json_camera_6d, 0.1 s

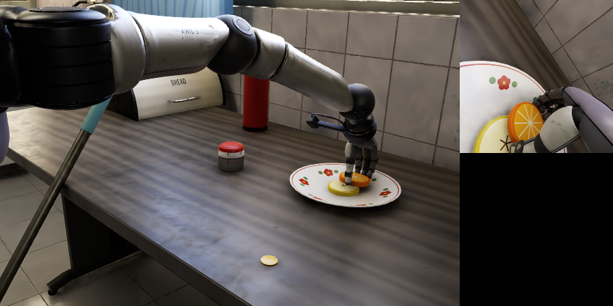R 273 49 984, -6 95 30, 58 -21 79, 60, tips 12 1 104, 18 73 105, 3 74 106, -10 68 102. Camera 1156, 1 -94 -34
{"arm": {"position": [0.273, 0.049, 0.984], "rotation": [-0.814, -0.215, 0.539, 0.578, -0.211, 0.788], "gripper": 0.060, "thumb": [0.012, 0.001, 0.104], "index": [0.018, 0.073, 0.105], "middle": [0.003, 0.074, 0.106], "ring": [-0.010, 0.068, 0.102]}}

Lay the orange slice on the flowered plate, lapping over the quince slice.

{"arm": {"position": [0.273, 0.049, 0.984], "rotation": [-0.814, -0.215, 0.539, 0.578, -0.210, 0.789], "gripper": 0.057, "thumb": [0.012, 0.002, 0.104], "index": [0.018, 0.072, 0.105], "middle": [0.003, 0.073, 0.106], "ring": [-0.010, 0.068, 0.102]}}
